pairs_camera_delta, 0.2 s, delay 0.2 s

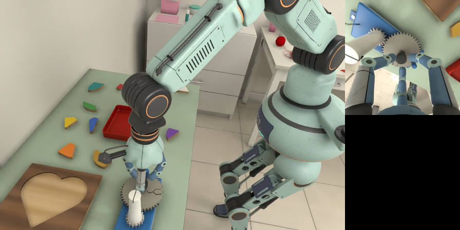R -74 161 628, -10 78 62, 4 -62 79, 33, tips 0 -25 146, 21 13 147, -21 12 147. Base. Camera 606, 9 -78 -62

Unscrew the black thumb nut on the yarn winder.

position x=-1 y=+13 z=+6 rotation rx=-2.5 ry=+18.4 rz=+14.6 grip=-1 thumb thumb_x=+0 thumb_y=+0 thumb_z=+0 index index_x=+0 index_y=+0 index_z=+0 middle middle_x=+0 middle_y=+0 middle_z=+0
